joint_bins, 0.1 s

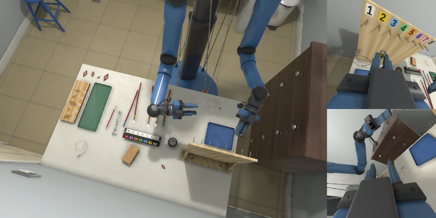R joints 20 12 84 84 -109 -35, 492 -143 1078, 3 99 -14, 63 -12 -77, 36. L joints -7 9 104 28 -53 -11, 649 58 1098, 77 -47 -43, -40 -88 26, 14. Torso joints 794. Base. Camera 787 -345 2101, -29 3 -96, 10 99 0

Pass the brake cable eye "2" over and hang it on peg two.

128 128 128 128 128 128 98 126 134 120 119 133 133 21 128 128 128 128
